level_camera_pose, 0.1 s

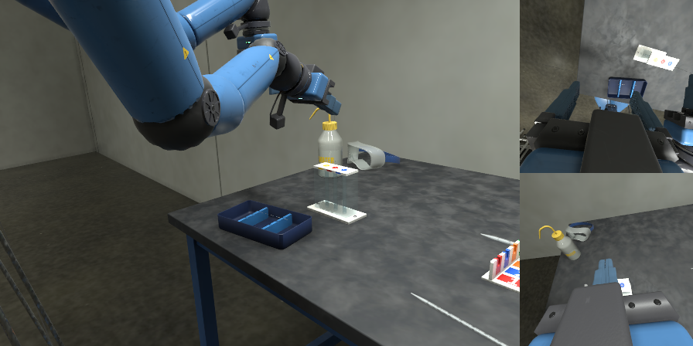R 152 132 891, 64 51 57, 67 0 -75, 0. L -6 90 998, 0 100 0, 66 0 -75, 94. Camera 384, -2 29 96, 100 7 0
R538533473564551557567500425000 L498523500500600500566500425094

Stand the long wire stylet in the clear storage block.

R538534473564551557567500425000
